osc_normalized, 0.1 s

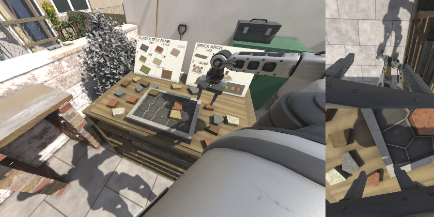R 304 -478 112, 0 1 -100, 94 35 1, 61. L 330 400 359, 0 0 -100, 33 -94 0, 110. Base. Head -37 47. Camera 103 -48 498, 54 -41 -73, -60 -80 0

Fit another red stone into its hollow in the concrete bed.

[-0.028, -0.117, -0.037, 0.005, -0.002, -0.110, -0.11, 0.000, 0.000, 0.000, 0.000, 0.000, 0.000, -1.00, 0.000, 0.000, 0.000, 0.000, 0.000]
